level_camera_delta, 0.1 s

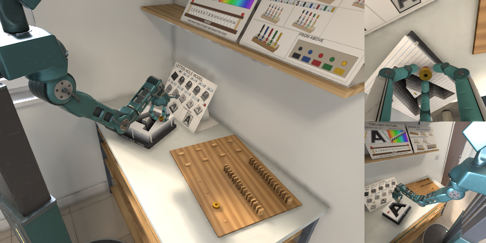R -109 765 1201, 0 100 0, -31 0 -95, 39, tips 0 -28 152, 25 14 152, -24 14 152. Base. Camera 1713, 0 55 83, 100 -1 0

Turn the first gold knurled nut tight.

R500501500500465499500t500500500i500500500m500500500 B500500500
